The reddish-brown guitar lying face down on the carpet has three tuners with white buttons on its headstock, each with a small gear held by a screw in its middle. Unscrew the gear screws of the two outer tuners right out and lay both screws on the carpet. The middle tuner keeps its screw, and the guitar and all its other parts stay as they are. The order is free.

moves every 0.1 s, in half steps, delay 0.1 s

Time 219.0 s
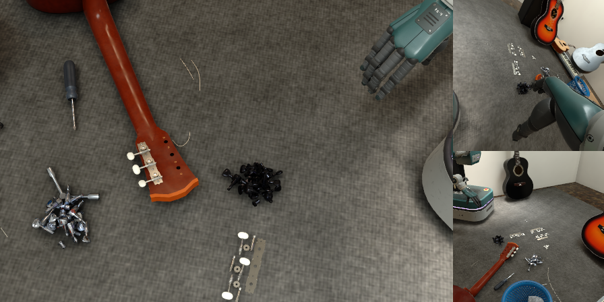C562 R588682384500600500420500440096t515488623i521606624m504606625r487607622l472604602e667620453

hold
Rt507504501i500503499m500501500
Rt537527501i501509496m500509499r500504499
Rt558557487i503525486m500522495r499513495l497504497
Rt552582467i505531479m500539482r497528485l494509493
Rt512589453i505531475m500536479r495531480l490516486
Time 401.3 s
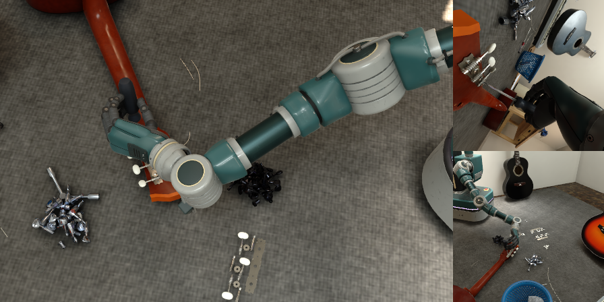C562 R472716382484525595402503483018t504528623i521560625m504563626r488564623l474559609e571676382

R508504498497466504500
R508504498498464505500
R508504498497464506500
R508504498496462505500
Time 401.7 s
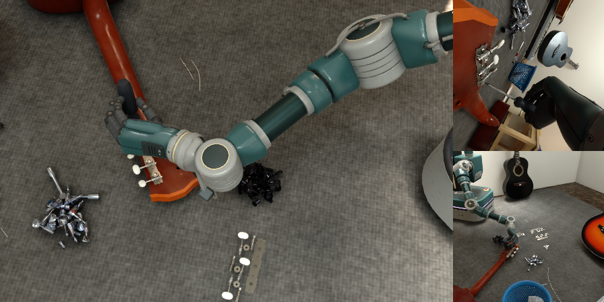C562 R471716381460525588409499459018t504528623i521560625m504563626r488564623l474559609e577679399

R506504499497462504500
R506504499498464505500
R508504498497464506500
R508504498497462506500
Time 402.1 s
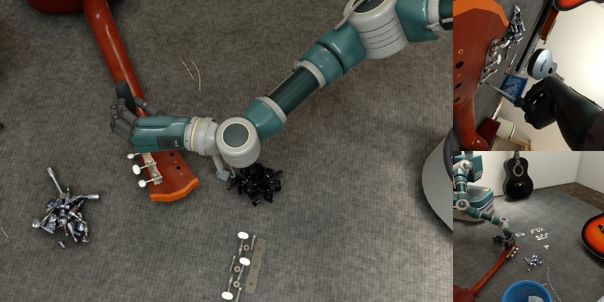C562 R471716381438525575422495437018t504528623i521560625m504563626r488564623l474559609e580677413

R506504499497462504500t507523493m500493497l499500500
R507504501497462504500
R507504501498462505500
R507504501497464506500
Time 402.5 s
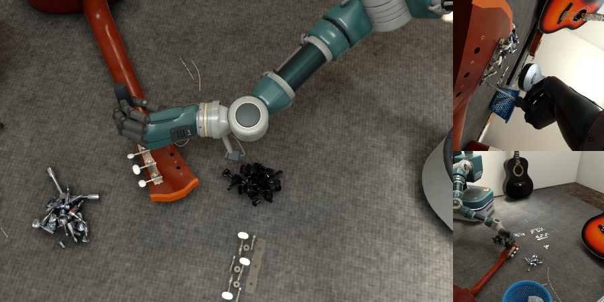C562 R472716380420523555442490419018t504528623i521560625m504563626r488564623l474559609e583672423

R507504501497464506500
R507504501497470504500
R505504502498476501500
R504504500500486500500
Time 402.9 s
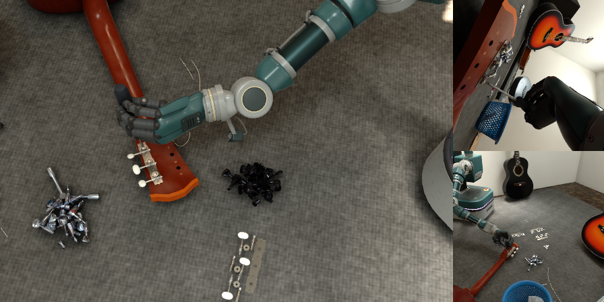C562 R472716379409521536461487409018t504528623i521560625m504563626r488564623l473559609e585669428

hold
hold
R504498498
R502492499500502500500
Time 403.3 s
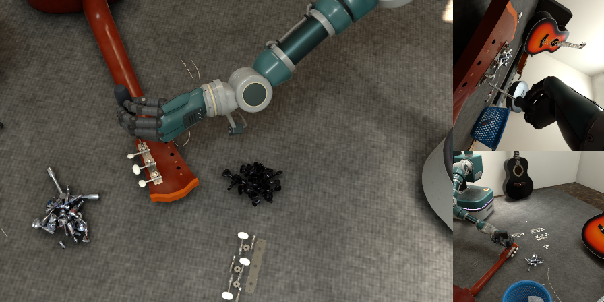C562 R472716379407521532465487407019t504528623i521560625m504563626r488564623l473559609e585668429

R500490500501516497500
R497490499503532496500
R494494497505554493500
R492496497505574488500
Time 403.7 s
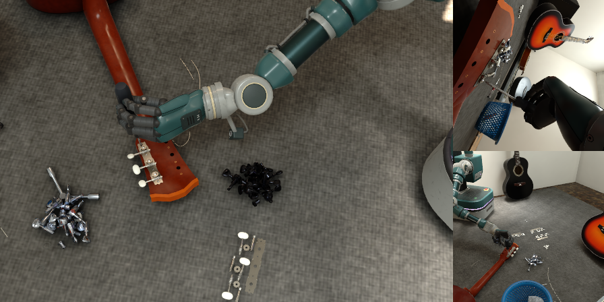C562 R472714380414522546451488414019t505528623i522561625m504563626r488564623l473559609e583671424

R492500497506584486500
R494500497508584485500
R495498498507574487500
R495496498506564490500
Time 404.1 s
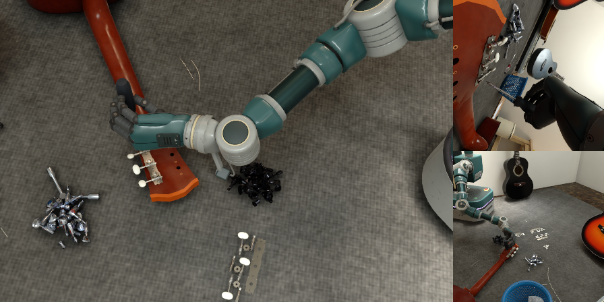C562 R471715382456526586411499454019t505528623i522561625m504563626r488564623l473559609e576679397

R496496500504558491500
R497498499503546494500
R498498501503534496500
R501498502502520499500
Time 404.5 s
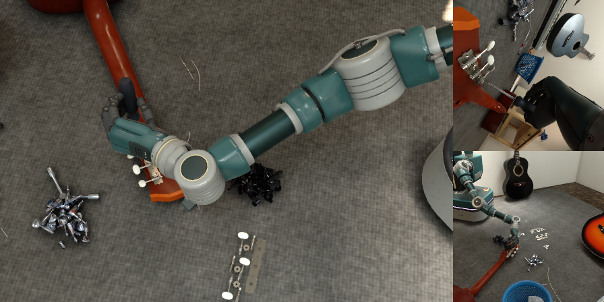C562 R472716382492525596401506490019t505528623i522561625m504563626r488564623l473559609e569672371

R502494499
hold
hold
hold
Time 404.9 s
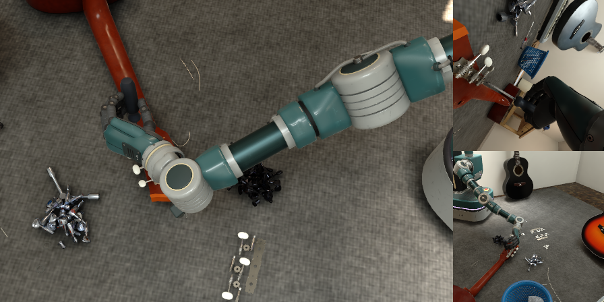C562 R472716382498525597400506496019t505528623i522561625m504563626r488564623l473559609e568669367

hold
hold
Rt504523493m500493498r500496499l499500500
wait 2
R507496501
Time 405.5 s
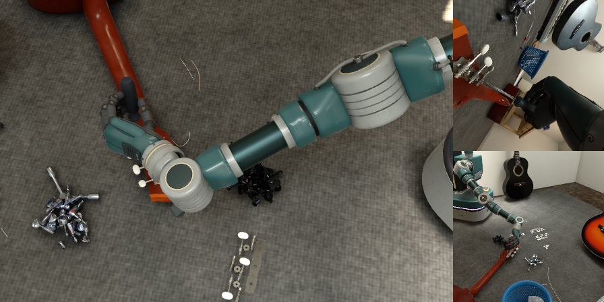C562 R472716382497525597400506496019t505528623i522561625m504563626r488564623l473560609e568670367

R511494499
R509496500
hold
hold
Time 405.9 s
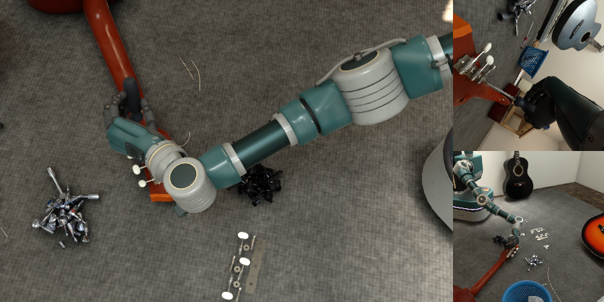C562 R473715382498525597400506496019t505528623i522561625m504563626r488564623l473560609e569672370

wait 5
R500496500
R500498500
R500502500
R502504499
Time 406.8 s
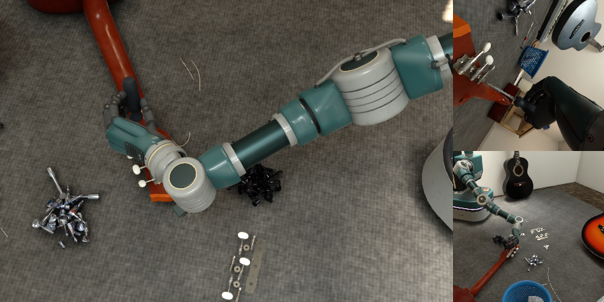C562 R473715382498525597400506496019t505528623i522561625m504563626r488564623l473560609e569671369

R502502499
R502502499501500502500
R504504498
hold
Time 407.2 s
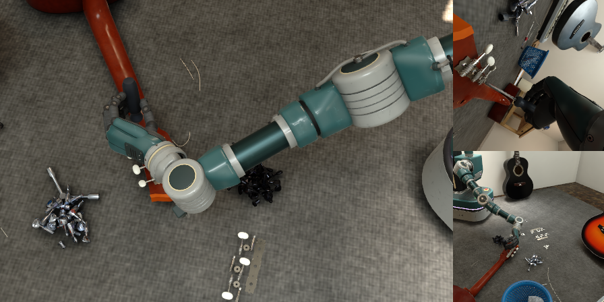C562 R473716382497525597400505496019t504528623i521561625m504563626r488564623l472560609e569671368

hold
hold
R503504501500498500500
R503504501498492501500
R504504500498484501500l501499500
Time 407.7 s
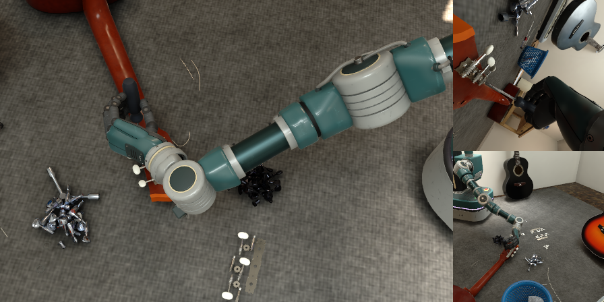C562 R473716382496524597400505495019t504528623i521561625m504563626r488564623l472560609e569672370

R506504499497478504500
R506504499497470504500e523532590
R506504499497462506500
R508504498497456506500
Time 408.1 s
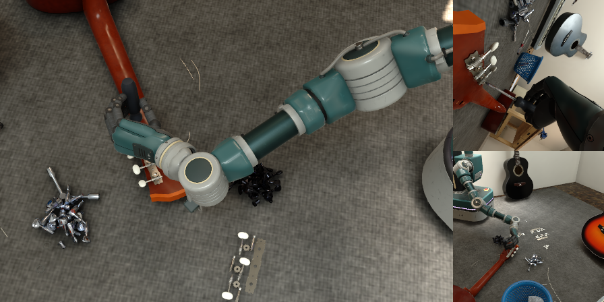C562 R472716382478525594403502477019t503529623i521561625m504563626r488564623l473560609e574679388

R509504500497452506500
R507504501497452506500
R507504501497452506500
R507504501497450506500
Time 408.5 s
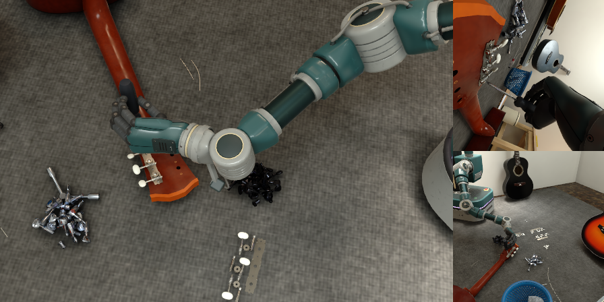C562 R472716381448526581415496447019t504529623i521561625m504563626r488564623l473559609e579679408

R507504501497450506500
R508504503497452506500
R508504503495452507500
R508504503495450507500
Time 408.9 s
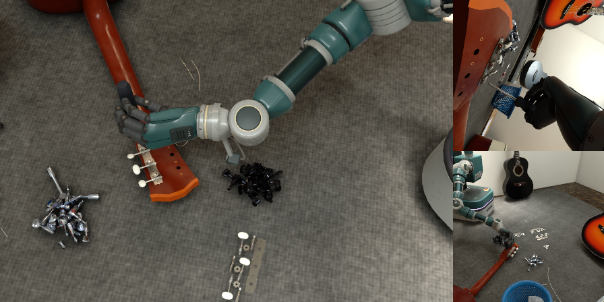C562 R472716381422523558439490422019t504529623i521561625m504563626r488564623l473559609e583672423

R507502501497450508500
R506502503497452508500e506472533
R506502503498454505500
R505502504498454505500
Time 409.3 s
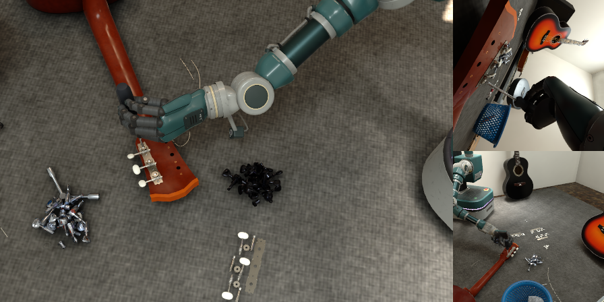C562 R473716380406519528469485406019t504528623i521561625m504563626r488564623l473559609e585666431

R505502504497452506500
R505502504497450506500
R506502503498450505500
R506502503498454505500
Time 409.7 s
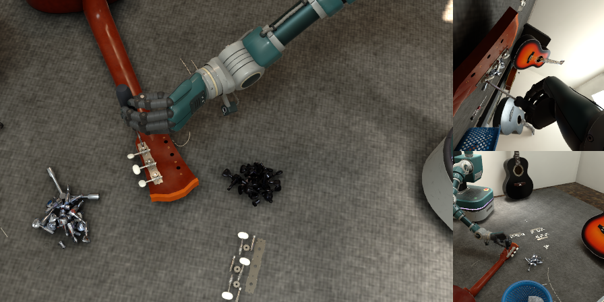C562 R473716380401515495502482402019t504528623i521561625m504563626r488564623l473559609e580661429

R504502503498458505500
R503502501498466505500
R504502500499474503500
R504502500501484502500
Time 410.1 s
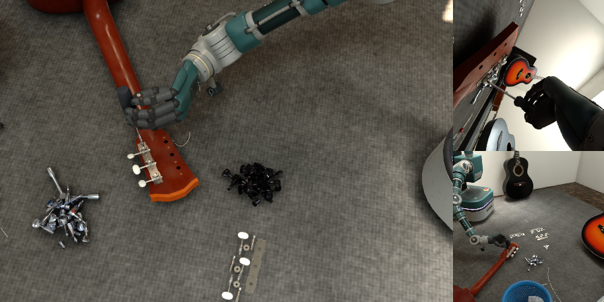C562 R474716379406510467530481407019t504528623i521561625m504563626r488564623l473559609e575664421

hold
hold
R503496501
R503488501502502499500
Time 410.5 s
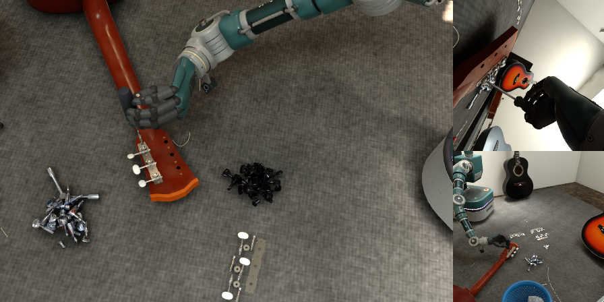C562 R474716379407510465533481408019t504528623i521561625m504563626r488564623l473559609e575664419

R501486502504516498500
R500488500503530496500
R499492498503544494500e523478549
R499496494503552494500t504522493i499489496m501492496r500495498e527492538
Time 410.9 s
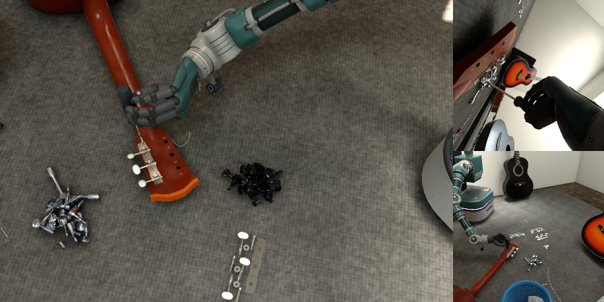C562 R473714380403512479519482403019t504528623i522561625m504563626r488564623l473559609e579659429

R501498493504554491500
R502500495504550491500
R500498496503546494500
R498498496503544494500m500493497r500497499l501499500
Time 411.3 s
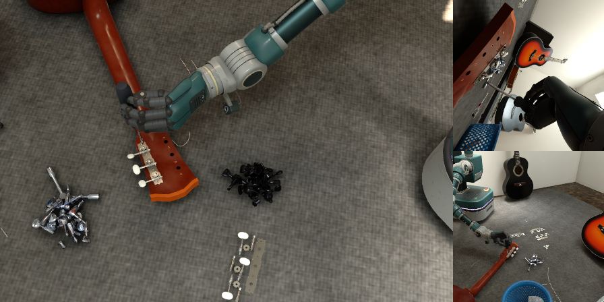C562 R473714380403519515482485403019t504528623i521560625m505563626r487564623l473559609e585665432

R498498496503542494500
R496496497505550493500e492530463
R496500497506562490500
R494500497507570487500
